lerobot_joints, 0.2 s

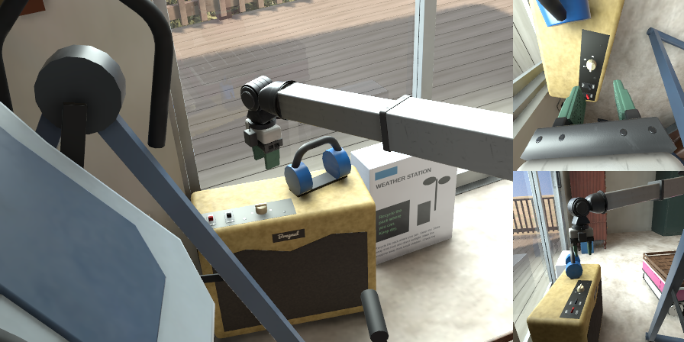R joints -23 83 299 276 0 -83 104, 960 428 599, 0 0 -100, -99 -16 0, 47. Camera -351 860 1453, 80 -25 -54, -36 -93 -11
{"j1.pos": -22.8, "j2.pos": 83.0, "j3.pos": 298.7, "j4.pos": 275.5, "j5.pos": -0.2, "j6.pos": -82.9, "j7.pos": 103.6, "grip.pos": 50}

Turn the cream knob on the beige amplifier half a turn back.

{"j1.pos": -23.4, "j2.pos": 80.8, "j3.pos": 312.7, "j4.pos": 289.8, "j5.pos": -0.3, "j6.pos": -80.8, "j7.pos": 113.8, "grip.pos": 50}
